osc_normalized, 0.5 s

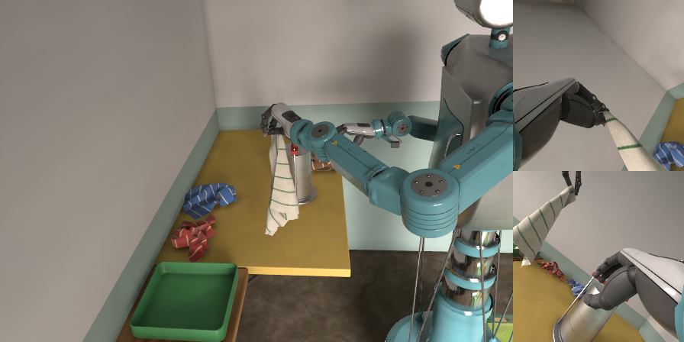R 406 -204 221, 66 14 -74, 74 5 67, 37, tips 15 21 124, 21 73 125, 4 73 125. L 586 52 417, 56 -56 -62, -44 43 -79, 0, tips 15 -40 125, 24 -48 125, 4 -47 125. Base. Camera 447 1077 865, 15 -86 -48, -99 -13 -8

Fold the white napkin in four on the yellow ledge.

[-0.001, 0.014, -0.004, 0.285, 0.027, -0.282, 0.22, 0.000, 0.000, 0.000, 0.000, 0.000, 0.000, 0.000, 0.000, 0.000, -0.014, 0.008, -0.003, 0.011, 0.024, -0.042, 1.00, 0.000, 0.000, 0.000, 0.000, 0.000, 0.000, 0.000, 0.000, 0.000, 0.000, 0.000, 0.000]
